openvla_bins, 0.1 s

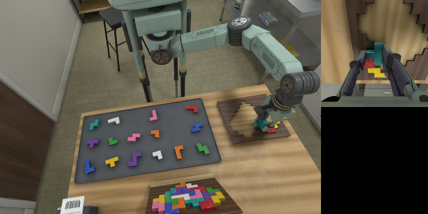R 425 67 693, 9 55 83, -13 -82 55, 34. Base. Camera 704, -10 -55 -83

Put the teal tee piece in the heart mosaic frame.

128 129 130 128 128 128 55 128 128 128
